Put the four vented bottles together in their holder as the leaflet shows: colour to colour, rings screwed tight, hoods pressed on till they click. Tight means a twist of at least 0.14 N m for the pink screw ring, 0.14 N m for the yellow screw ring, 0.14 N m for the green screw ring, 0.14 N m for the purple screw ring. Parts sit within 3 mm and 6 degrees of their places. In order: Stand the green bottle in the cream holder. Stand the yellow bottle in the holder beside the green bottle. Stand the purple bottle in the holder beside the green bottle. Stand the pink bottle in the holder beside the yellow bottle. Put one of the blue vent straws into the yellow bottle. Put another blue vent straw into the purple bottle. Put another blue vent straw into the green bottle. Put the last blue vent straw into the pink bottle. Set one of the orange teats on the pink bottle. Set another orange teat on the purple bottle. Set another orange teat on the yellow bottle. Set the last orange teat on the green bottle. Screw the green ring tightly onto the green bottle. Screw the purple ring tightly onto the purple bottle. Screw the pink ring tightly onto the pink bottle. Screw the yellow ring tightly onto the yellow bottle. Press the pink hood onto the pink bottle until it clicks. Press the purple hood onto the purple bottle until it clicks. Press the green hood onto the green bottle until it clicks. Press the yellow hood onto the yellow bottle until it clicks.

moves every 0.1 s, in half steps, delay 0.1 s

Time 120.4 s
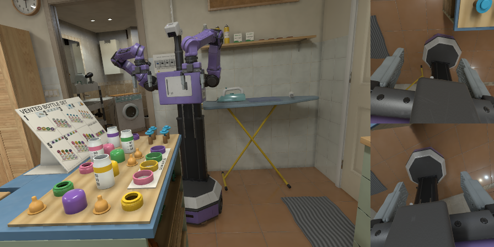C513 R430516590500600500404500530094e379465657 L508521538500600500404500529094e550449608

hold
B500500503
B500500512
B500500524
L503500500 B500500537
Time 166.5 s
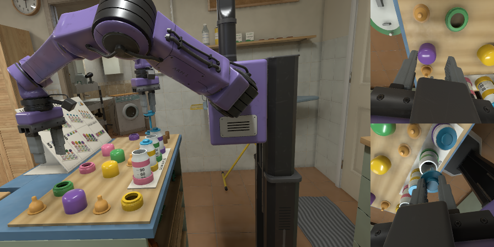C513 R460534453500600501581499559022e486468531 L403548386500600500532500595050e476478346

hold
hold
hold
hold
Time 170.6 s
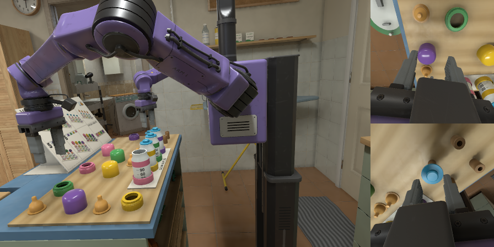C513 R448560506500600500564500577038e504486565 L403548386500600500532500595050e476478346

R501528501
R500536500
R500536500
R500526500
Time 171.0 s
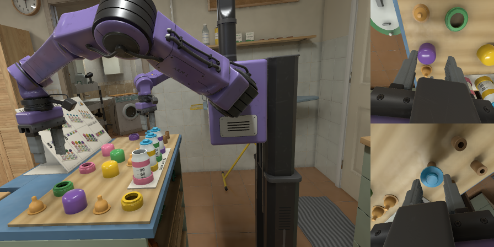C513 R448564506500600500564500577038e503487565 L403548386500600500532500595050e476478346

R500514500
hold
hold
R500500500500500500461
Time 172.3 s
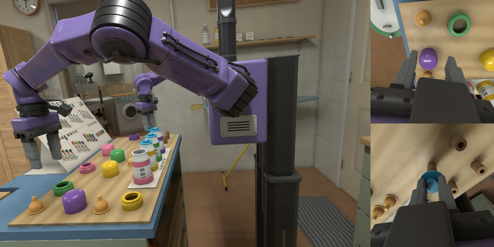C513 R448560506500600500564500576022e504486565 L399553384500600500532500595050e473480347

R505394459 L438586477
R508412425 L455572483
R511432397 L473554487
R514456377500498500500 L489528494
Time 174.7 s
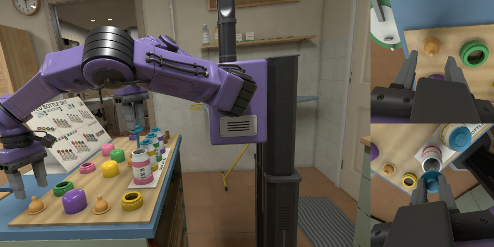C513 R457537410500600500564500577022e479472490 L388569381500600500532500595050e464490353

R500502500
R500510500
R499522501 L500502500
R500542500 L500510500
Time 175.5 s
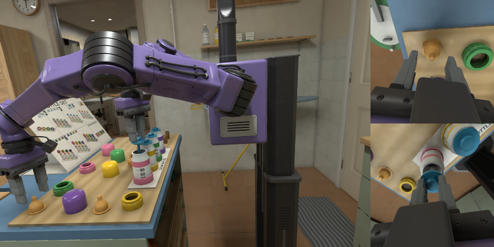C513 R457548409500600500564500577022e477476489 L389574380500600500532500595050e464493353

R500540500 L500544500
R501522501 L500524500
hold
hold
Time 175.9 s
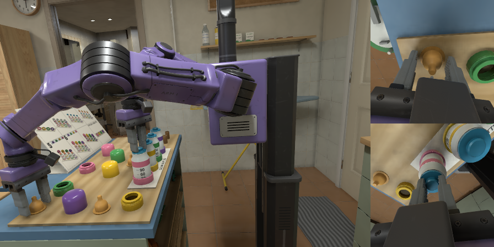C513 R457555409500600500564500577022e475479488 L388581380500600500532500595050e462496354

R500500500500498500514 L501498501500500500460
L501498501500500500460
L500500500500500500462
L500500500
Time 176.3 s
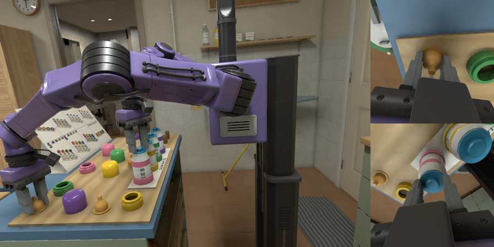C513 R457555409500600500563500578036e475479488 L388581380500600500532500595033e462496354

R501498501 L500498500
R500486503 L501484501
R499472507 L504468501
R491460528497500497500 L520438509
R484458558494500494504 L541418519
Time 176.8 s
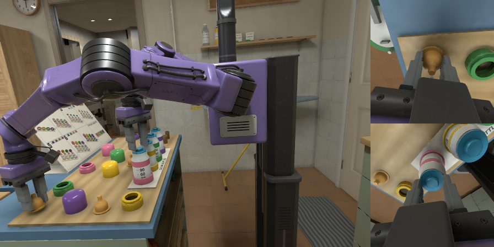C513 R457552410500600500563500578036e476478489 L389578380500600500532500595033e463495353

R474470590493498490500 L570412532e547438462
R468484613492496489507 L593422543
R465500624490496487500 L611438550
R462508627490496487500 L618448552500502497500
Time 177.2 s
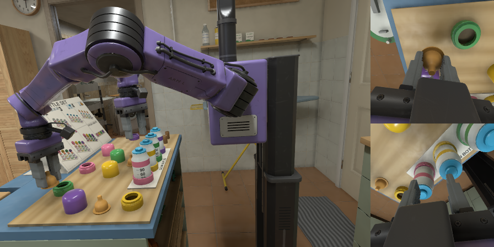C513 R451548428506600494562501579047e474477509 L403563387499600500532500595033e473482346

R464514628492496486500e509516615 L623458553e558456468
R464520626492496486500e513518605 L624460555500502497500e555462471
R467534620492496486500 L625462553500502497500e553466476
R468552610493498487506 L625462553e551464483
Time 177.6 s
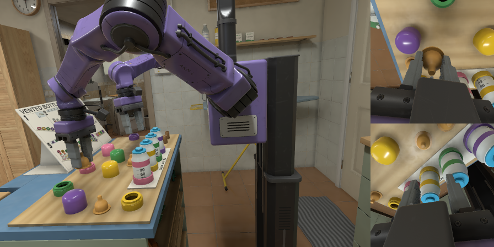C513 R446550447513599489560501580047e476479525 L422556395499600500533500594033e480476341

R475574589496498490500 L624464555500502497500e548464489
R481586566496498493496 L623464553500502497500e547466493
R490580538499498496500 L617468550e541468499
R494560517 L607476543500502497500
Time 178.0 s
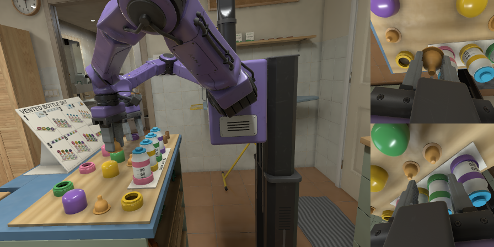C513 R442563463519597485559500581049e477486537 L443550404499600500534500594033e489470339

R499530504 L580494533
R500512500 L551510520
L523514511
hold
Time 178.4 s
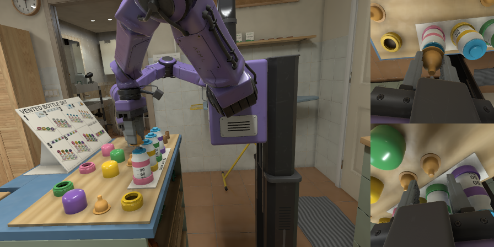C513 R442568464520597486559500581049e476490538 L457549409500600500535500594033e494466339

L501502501
R500500500
hold
hold
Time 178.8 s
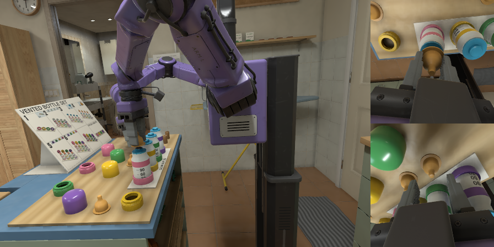C513 R442568464520597486559500581049e476490538 L457549410500600500535500594033e494466340

R500506500
R499514501
R499530501
R500542500
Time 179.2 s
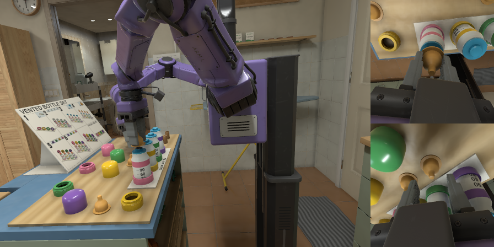C513 R441570464520597486559500581049e476490538 L457549410500600500535500594033e494466340

R500550500 L500510500
R500550500 L500520500
R500540500 L500528500
R500528500 L499526499
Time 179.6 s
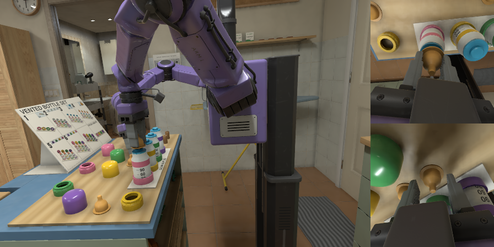C513 R441578464520597486559500581049e474494537 L457551410500600500535500594033e493466340

R500514500 L501518499
L501514499
hold
R501500499500500500460 L500502500500500500515
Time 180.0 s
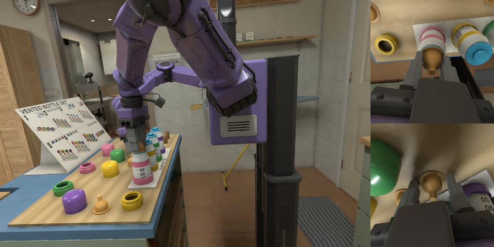C513 R441581464520597486559500581049e473496537 L457554409500600500535500594033e492466340

R500500500500500500460 L500502500500500500513
R500500500500500500467
hold
hold
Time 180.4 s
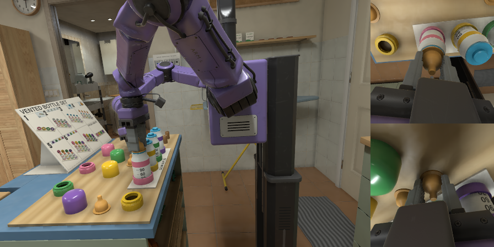C513 R441581464520597486559500581032e473496537 L457554409500600500535500594043e492467340

hold
R500498500 L500496500
R500486500 L500486500
R500468500 L500468500e513498493
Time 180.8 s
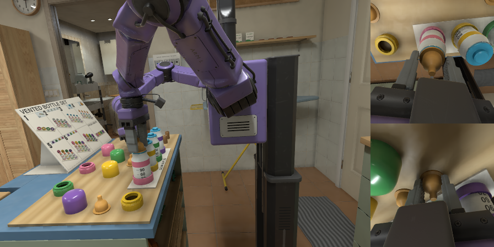C513 R441581464520597486559500581032e473496537 L457554409500600500535500594046e492466340

R503434500 L500438500e523496489
R506406503 L499410496e524506476
R514382506 L494396489500502500500e520516469
R524376507 L489400480e512528466
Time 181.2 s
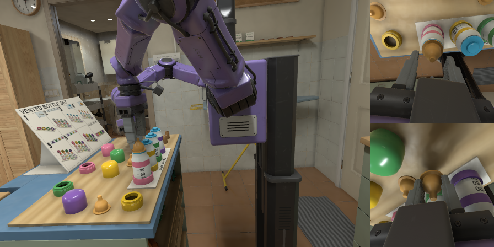C513 R442569464519597486559500581032e475491538 L457543409500600500535500594046e495466338

R544386513 L480438466e503538466
R562402520501498499500 L472480455499502499505e499542467
R580434528501496499500 L465532442499504499500e495550463
R589462530 L459566436e495558460
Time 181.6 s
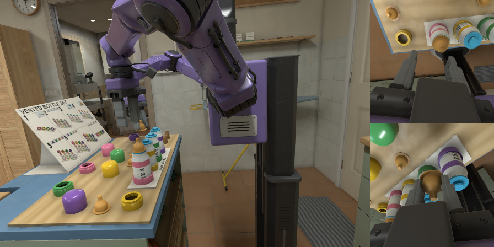C513 R450550467519597486559501581032e483482543 L453533403500600501536499593051e497472332

R573494523 L457590430500504500500
R549510516500498497500 L455600426499504501500
R521514507 L453602423499506501500
L453602423
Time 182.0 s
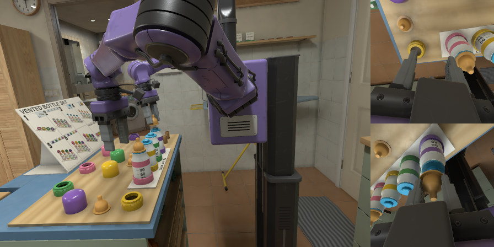C513 R462548471520597486557500582032e490480551 L444550389500600501539499592051e496486324

R501504501 L454596428499504501500
L460588433499504501500e503552480
L469568449e500544486
L479548464e500530492
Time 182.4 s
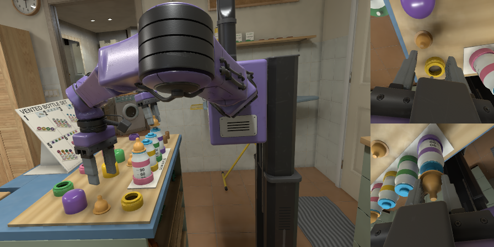C513 R462549471520597486557500582032e490480551 L438565379500600500542500591051e496493321

L489524483
hold
hold
hold
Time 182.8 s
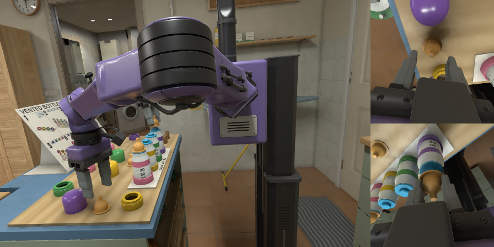C513 R462549471520597486557500582032e490481551 L436569375500600500542500591051e496497320

L500506500
L499514499
L499530499
R500502500 L500542500
R500510500 L500550500
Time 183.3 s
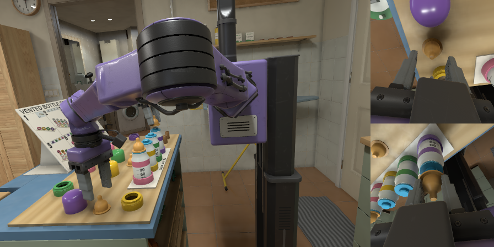C513 R462549471520597486557500582032e490481551 L435571375500600500542500591051e496497320

R500520500 L500550500
R500528500 L500540500
R499528501 L500528500
R499518501 L500514500
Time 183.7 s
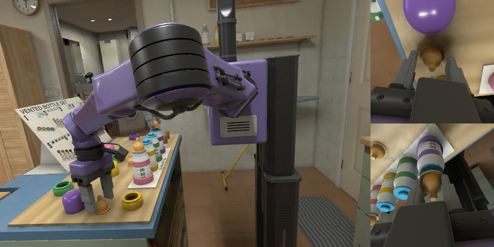C513 R462551471520597486557500582032e489482551 L435580375500600500542500591051e493498321

R501512501
hold
R500502500500500500514 L501500501500502500460
L501500501500502500460
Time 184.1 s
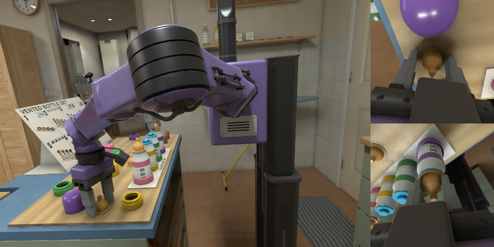C513 R462554471520597486557500582032e489482551 L435582375500600500542500591051e493499321

L499498501500500500460
L500500500500500500490
R500498500 L500498500500500500490
R501488501 L500488500500500500490
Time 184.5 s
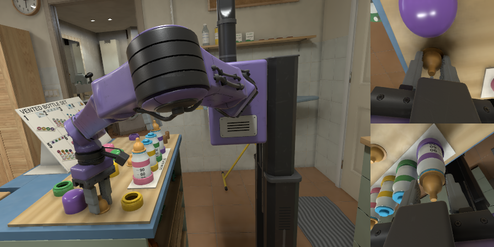C513 R462554471520597486557500582046e489483551 L435582375500600500542500591033e493498321

R500476500 L500470500
R500452500 L500440503
R497436500500498500503 L503412506e521484493
R490432499500494500500 L507390513e518474499
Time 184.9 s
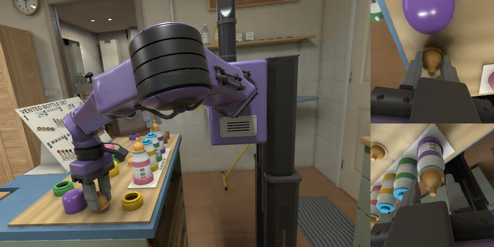C513 R462550471520597486557500582046e490481551 L435577375500600500542500591033e494498320

R484446498500488500500 L511380523e514466503
R479468498500486500500 L515380538e504454513
R479488498500484500500 L522388554
R486500500 L531404574
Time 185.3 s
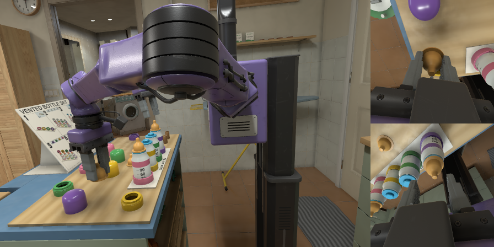C513 R459540471521597487552500585049e491478549 L437557379499600500542500591033e497492320

R493502501 L537424589
R499500501 L543446604
L547464614e468436556
L550478619e464440563
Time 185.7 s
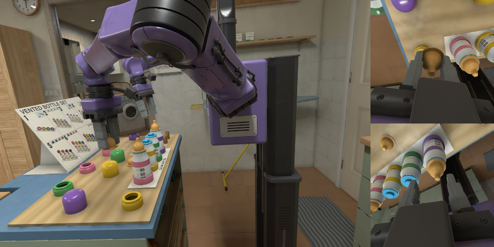C513 R458540471522597488548500588049e490477548 L443543393499600500542501591033e495481327

L551486621e463444570
L551494621e463446579
L551506618e461452583
L544526605e460468579
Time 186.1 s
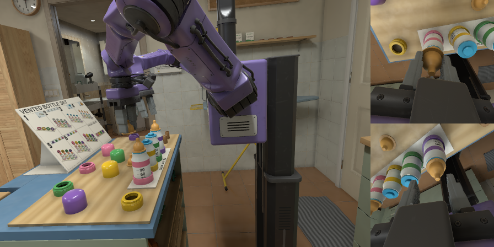C513 R457540470522597488548500587049e490477548 L452540413500600499542501591033e488470340

L536548585
L522554554
L511546526
L503528509
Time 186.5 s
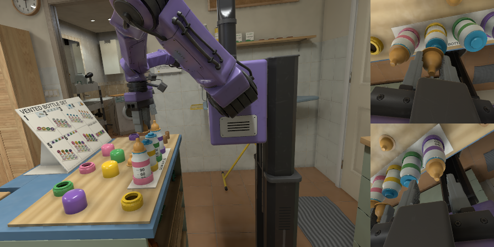C513 R458540471521597488548500587049e490477548 L459546429500600499542501591033e482465353

hold
hold
hold
L501510501
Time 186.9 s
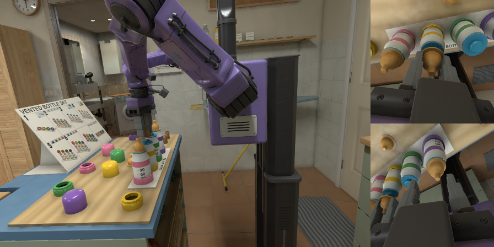C513 R458540470521597488548500587049e490477548 L459549430500600500542500591033e480466354

L500520500
L500528500
L500528500500498500514
L500520500
